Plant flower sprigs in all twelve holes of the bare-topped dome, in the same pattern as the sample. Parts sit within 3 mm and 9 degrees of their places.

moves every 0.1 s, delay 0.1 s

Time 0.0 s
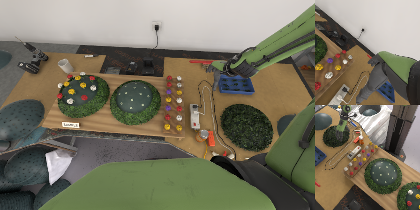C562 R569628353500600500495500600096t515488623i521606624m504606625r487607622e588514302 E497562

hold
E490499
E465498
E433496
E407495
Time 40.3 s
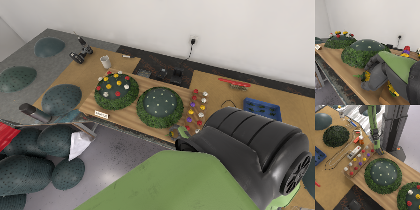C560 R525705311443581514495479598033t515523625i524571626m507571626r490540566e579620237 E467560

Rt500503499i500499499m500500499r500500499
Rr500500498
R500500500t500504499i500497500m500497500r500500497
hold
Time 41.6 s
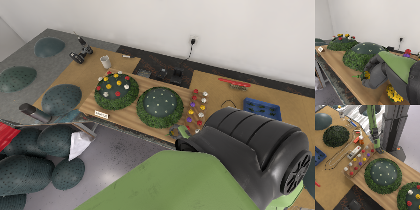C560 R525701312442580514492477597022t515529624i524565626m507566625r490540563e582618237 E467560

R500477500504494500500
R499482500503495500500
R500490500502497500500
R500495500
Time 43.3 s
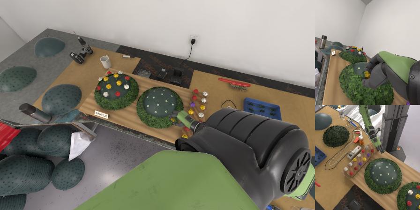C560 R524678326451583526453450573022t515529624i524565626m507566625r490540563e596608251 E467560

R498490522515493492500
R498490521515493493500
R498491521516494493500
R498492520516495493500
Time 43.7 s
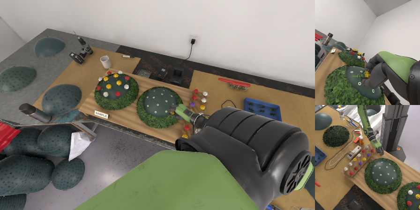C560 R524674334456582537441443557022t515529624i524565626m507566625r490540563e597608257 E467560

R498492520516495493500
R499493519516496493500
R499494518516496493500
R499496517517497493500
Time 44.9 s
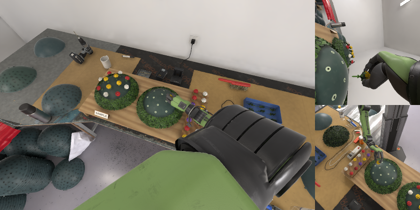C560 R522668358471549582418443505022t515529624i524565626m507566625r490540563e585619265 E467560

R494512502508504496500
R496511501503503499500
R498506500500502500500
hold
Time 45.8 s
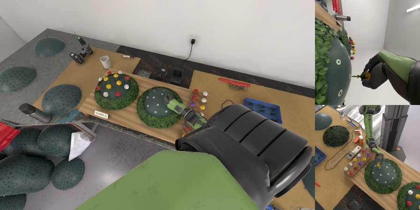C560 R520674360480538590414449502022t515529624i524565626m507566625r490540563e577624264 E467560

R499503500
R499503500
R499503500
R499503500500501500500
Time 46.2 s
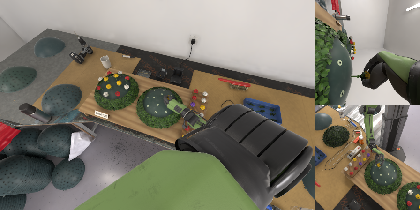C560 R520675360480538590415448503022t515529624i524565626m507566625r490540563e576625264 E467560

R499503500
R499503500
hold
hold
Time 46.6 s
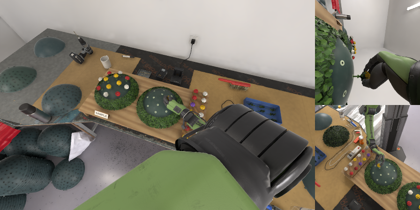C560 R520676361481538591415448504022t515529624i524565626m507566625r490540563e574625264 E467560

hold
R498504500499501500500
R497507500499502500500
R497508501
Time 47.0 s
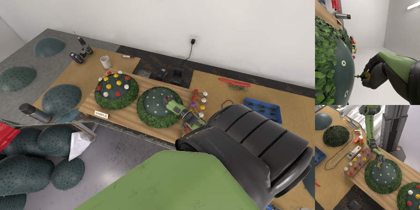C560 R519677361482539590415448505022t515529624i524565626m507566625r490540563e574626264 E467560

R498507501500502500500t501502500
Rt500501500i500499500m500499500
R500500500500500500500t500499500i500501500m500501500
Rt500498500i500503500m500503500
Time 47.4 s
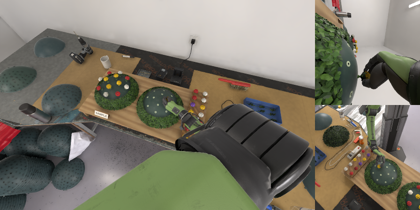C560 R519679361484539591415448507022t514528624i524565626m507566625r490540563e571627264 E467560

Rt500496500i500504500m500504500
Rt500495500i500505500m500505500
Rt501492500i500508500m500507500r500500501
Rr500500502
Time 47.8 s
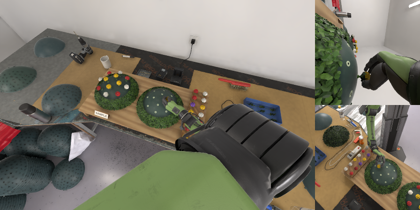C560 R519679361484539591415448507031t514524624i524570626m507571625r490540563e571627264 E467560

Rr500500503
hold
R500499500
R502492499500498500500
R505485499500497499500
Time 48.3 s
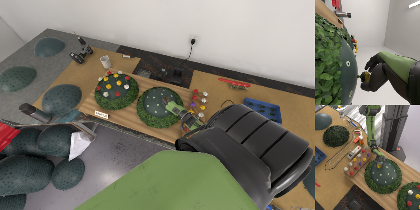C560 R519679361484539591415448507041t515519624i524575626m507575625r490540566e571627264 E467560

R516480500495495499500
R526479502488494498500
R535484505484495497500
R539491507483497497500
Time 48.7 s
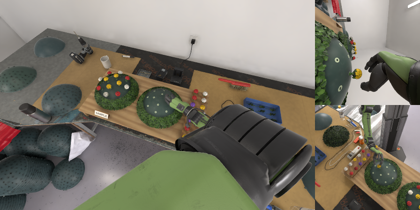C560 R525672361478547586413450505041t515519624i524575626m507575625r490540566e584619266 E467560

R541498509482500497500
R540501509482503497500
R539504509483506497500
R538506509484509496500
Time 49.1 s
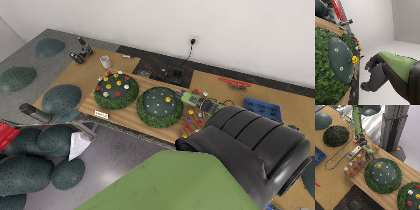C560 R542671363480568570411457516041t515519624i524575626m507575625r490540566e598604274 E467560

R539508509486511496500
R539510509487513497500
R539512509489515497500
R539513509491516498500
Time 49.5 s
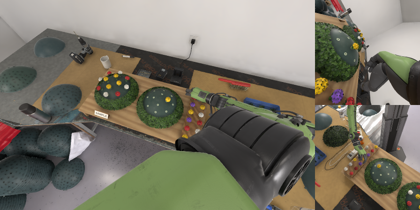C560 R557674366491581558413466535041t515519624i524575626m507575625r490540566e603596280 E467560

R540516508492517498500
R539517508494518499500
R535519507496518499500
R529520507498516499500
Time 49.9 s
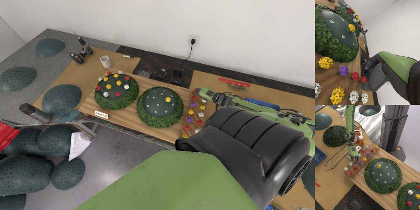C560 R575680369506588546424474559041t515519624i524575626m507575625r490540566e603596281 E467560

R518519504499513500500
R508515502499510500500
R501508501
R500503501
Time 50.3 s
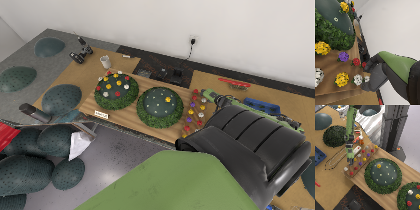C560 R586689371516590540439477576041t515519624i524575626m507575625r490540566e598602280 E467560

hold
hold
R500505500500502500500
R499510500500504500500
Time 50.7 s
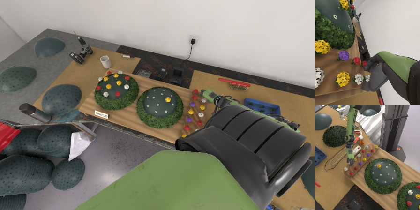C560 R586690371517590540440477577041t515519624i524575626m507575625r490540566e597603280 E467560

R498514500500504500500
R498515500500504500500t500505500i499495500m500496500
R499513500500503500500t500513500i499487500m500488500
R500509500500502500500i500487500m500488500
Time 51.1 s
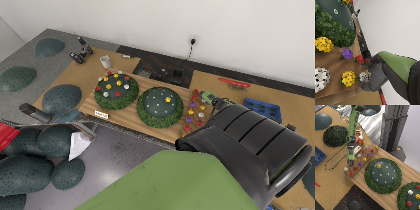C560 R586694371518590539444477579041t515519624i524575626m507575625r490540566e593608280 E467560

Rt500502499i500498499m499499499
Rt500501499i500500499m499500499r500500499
R500501500i500502499r500500498
Rt500503500i500498500m500498500
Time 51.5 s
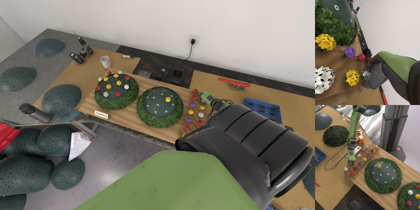C560 R586697371519590539446477581026t515526624i524566625m506568625r490540566e591610280 E467560

hold
hold
hold
hold
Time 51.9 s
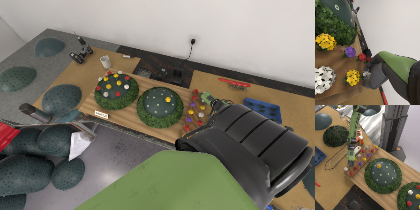C560 R586698371519590539446477581024t515527624i524565625m506567625r490540564e591610280 E467560

R501494500500499500500
R500487501499498500500
R498478502498499500500
R493472504497501500500
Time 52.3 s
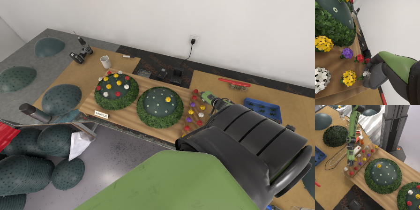C560 R586695371519590539445477580024t515527624i524565625m506567625r490540564e593608280 E467560

R482469507496504500500
R470469510497508499500
R461474512498511499500
R455479513500513499500
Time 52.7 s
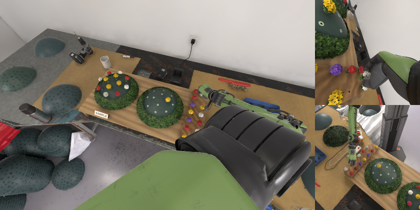C560 R577681375523592533451482585023t515527624i524565625m506567625r490540564e599600282 E467560

R453484515500514499500
R452488516498514498500
R452491518494513497500
R452493519490513497500
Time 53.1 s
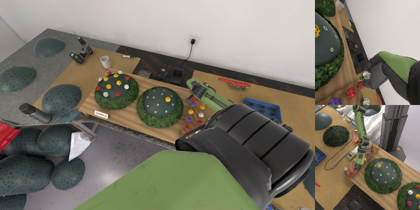C560 R557675381530592525469484594023t515528624i524565625m506567625r490540564e589610284 E467560

R453495521487512498500
R454497521485510501500
R455499521485509503500
R457500520485509505500
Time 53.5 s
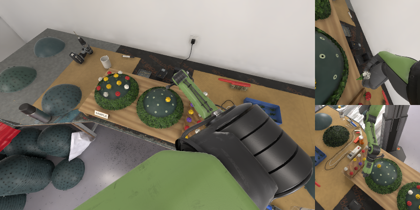C560 R538674389533594502485503599023t515528624i524565625m506567625r490540564e563621296 E467560

R460502518486508505500
R462505516487508506500
R469509512488508506500
R476510507490507505500
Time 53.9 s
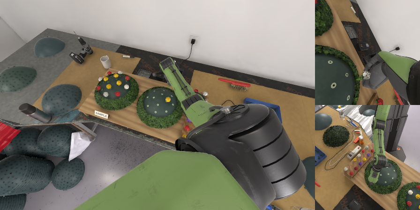C560 R521675395525594478496523597023t515528624i524565625m506567625r490540564e539617312 E467560

R486510502494504503500
R494509498497502502500
hold
hold
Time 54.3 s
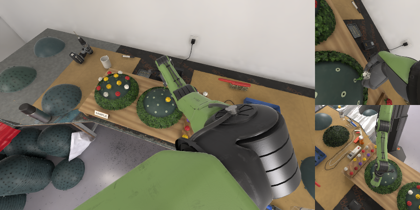C560 R515679396520593469501531595023t515528624i524565625m506567625r490540564e530610319 E467560

hold
R500502499500499500500
R499503499
R499503498500499500500
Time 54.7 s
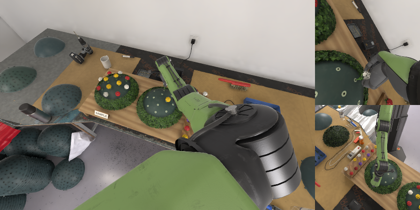C560 R515680395520593469500531595023t515528624i524565625m506567625r490540564e530610319 E467560

R500502499
R500503499
R500503499
R499503498
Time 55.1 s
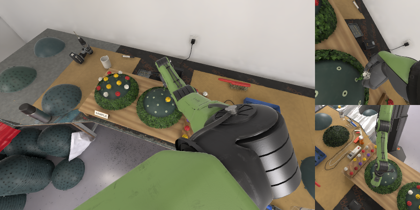C560 R515681395520593469500531595023t515528624i524565625m506567625r490540564e529611319 E467560

R499503498
hold
R500500499
hold
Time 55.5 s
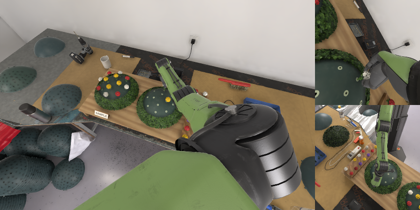C560 R515682394520593469499531595023t515528624i524565625m506567625r490540564e529611319 E467560

hold
R499503498500499500500
R499506497
R498507496
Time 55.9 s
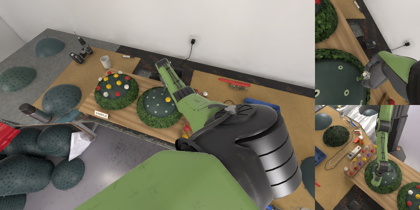C560 R515683394520593469499531595023t515528624i524565625m506567625r490540564e530611318 E467560

R498506497i499500500
Rt500501500i499500500
R500500499500500500500t500499500i500501500m500501500
Rt500497500i501502500m500503500
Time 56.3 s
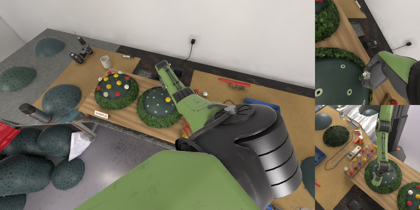C560 R514685393520593469498532595024t515527624i523566625m506567625r490540564e529612317 E467560

Rt500496500i501504500m500504500
Rt500494500i500506500m500506500
Rt500493500i500508500m500506500r500500501
Rm500504500
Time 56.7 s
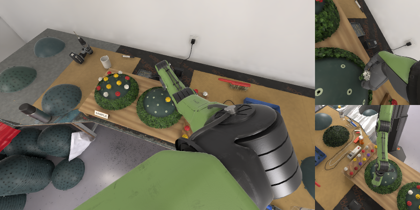C560 R514685393520593469498532595034t515523624i524570625m506572625r490540564e529612317 E467560

Rr500500502
R501498501
R502492505
R507486507502500499500
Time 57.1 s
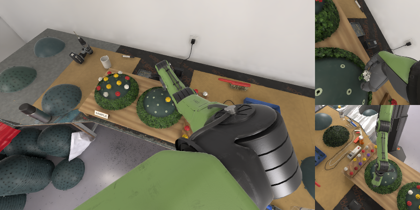C560 R515684393520593469499532595041t515518624i524575625m506575625r490540566e529612317 E467560

R520485506507498497500
R534488501512496495500
R547492496515495494500
R553497492516494494500
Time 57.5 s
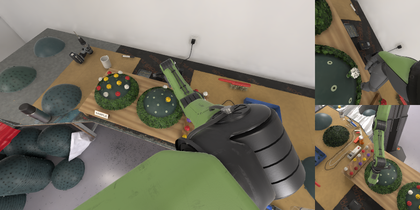C560 R525678395526595482496520598042t515518624i524575625m506575625r490540566e538616313 E467560

R555501490515494494500
R555502490515494495500
R555504491514494497500
R555505491513493498500
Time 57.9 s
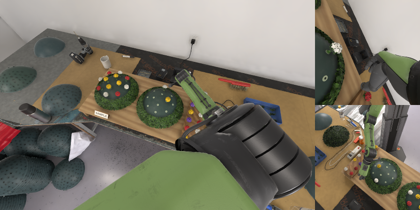C560 R549679392534594506488498599042t515518624i524575625m506575625r490540566e561620300 E467560

R556506490512491499500
R555507490510491500500
R555510490507491501500
R552511492505491501500
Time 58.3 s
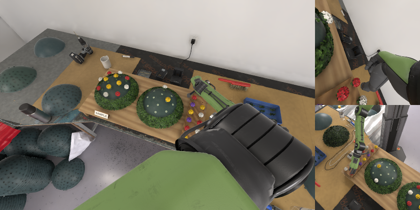C560 R572681389532591525476482595042t515518624i524575625m506575625r490540566e582613290 E467560

R545512493504492501500
R535513495503493501500
R520514497502495500500
R509513499502497500500
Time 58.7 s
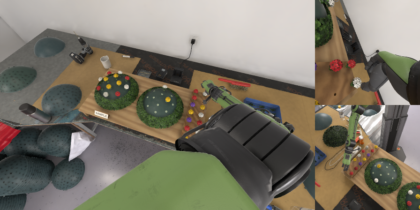C560 R588686386528590533467477591042t515518624i524575625m506575625r490540566e590607288 E467560

hold
hold
hold
hold
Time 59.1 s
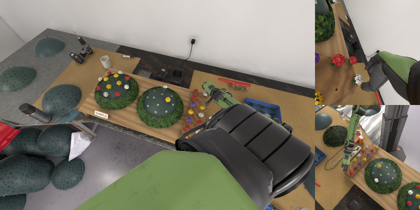C560 R591689386527590535464476590042t515518624i524575625m506575625r490540566e588609289 E467560

R500505500500501500500
R499511500
R499515500500501500500
R499516500500502500500t500505500i500496500m500496500
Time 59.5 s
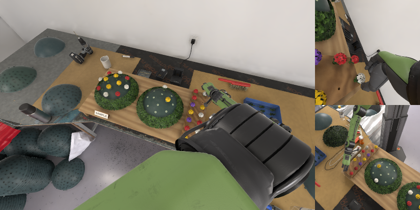C560 R591692386527590535465476590042t515518624i524575625m506575625r490540566e586611289 E467560

R500513500t500513500i500488500m500488500
R500508500i500488500m500488500
R500504500t501502500i499499500m500499500
Rt501501499i499501499m500500499r500500499
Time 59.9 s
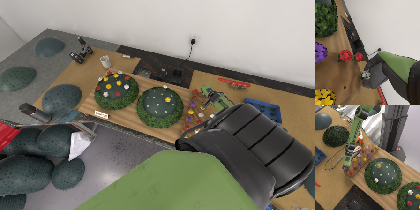C560 R591697386528590534466476591024t514527625i524566626m506566626r490540566e581614291 E467560

Rr500500498
Rt500503500i500497500m500497500
Rm500498500
hold
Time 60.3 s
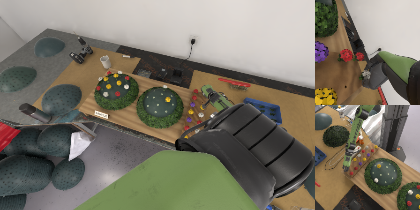C560 R591698386528590534466476591024t515527624i523567625m506567625r490540564e580614292 E467560

Ri500499500
hold
R500499500
R500494500
R500487500500499500500
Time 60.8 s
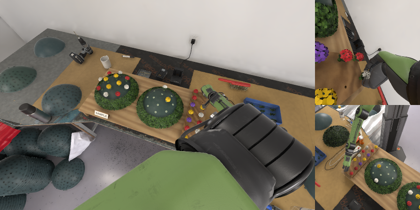C560 R591697386528590534466476591024t515527625i524566626m506566625r490540564e580614292 E467560

R496478500500497498500
R489472499500494496500
R475470498499492494500
R462472496499491493500
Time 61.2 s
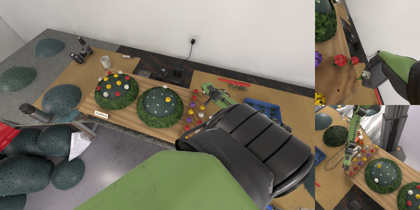C560 R589689386529589535462477589024t515527625i524566626m506566625r490540564e588609288 E467560

R453475496499491493500
R449479495500492494500
R447484494500493494500
R447486494500493493500
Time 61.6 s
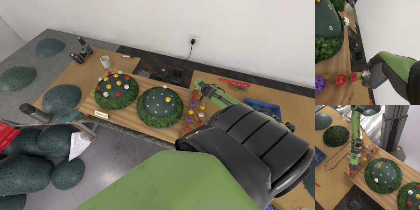C560 R571678385533586538449482584024t515527625i524566626m506566625r490540564e592607286 E467560

R447488495499494493500
R446489496498495493500
R445491496496495493500
R445492496495495494500
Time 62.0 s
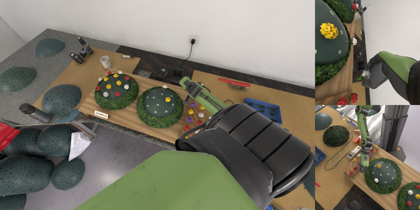C560 R548673383539583540440490579024t515527625i524566626m506566625r490540564e582616285 E467560

R445493497493494494500
R445494498492493494500
R445496498491492495500
R445497497491491496500
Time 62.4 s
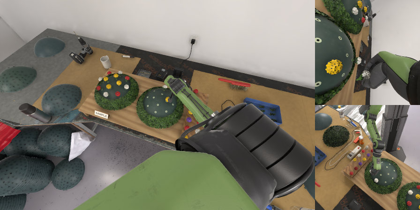C560 R528670382543583537434501575024t515527625i524566626m506566625r490540564e562626287 E467560

R445497497491490497500
R445499496490490497500
R445501496490489498500
R445503495490488498500
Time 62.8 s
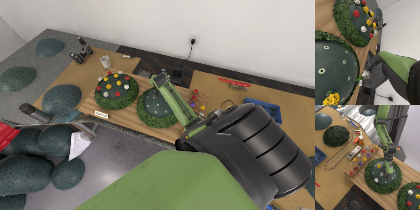C560 R503669381543585530424516563024t515527625i524566626m506566625r490540564e540629292 E467560

R449507494491488498500
R455512494492489498500
R467518493493490497500
R480520493494491497500
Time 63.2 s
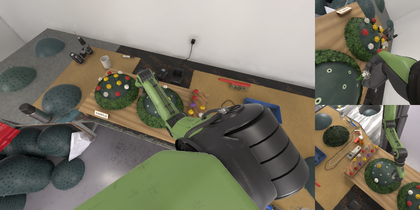C560 R482672378541587526415527546024t515527625i524566626m506566625r490540564e522626296 E467560

R492518494497495497500
R500513497499498499500
R502507498500499499500
hold
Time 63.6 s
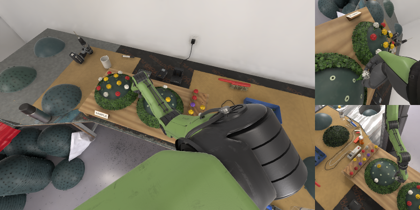C560 R477679376543587524413532537024t515527625i524566626m506566625r490540564e517624297 E467560

R499500500500500500500
hold
R500499500500501500500
R501500500499503501500
